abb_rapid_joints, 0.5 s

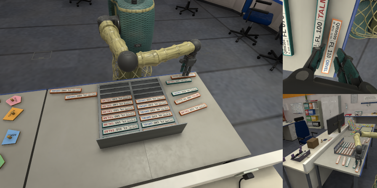R joints 94 -3 89 103 -86 -88 -157, 486 314 57, 0 0 -100, -99 12 0, 38. Torso joints 537. Base. Camera 1237 -272 817, -61 20 -77, 25 97 5
MoveAbsJ [94.3,-3.2,89.2,103.2,-85.9,-88.3,-156.9], vmax, fine, tool0;
g_MoveTo 37.5;
Set_torso [536.5];
Set_base [0.0,0.0,0.0];

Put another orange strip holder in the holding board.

MoveAbsJ [93.1,-3.7,88.9,102.9,-87.2,-88.3,-160.6], vmax, fine, tool0;
Set_torso [545.1];
Set_base [-0.1,0.0,0.0];
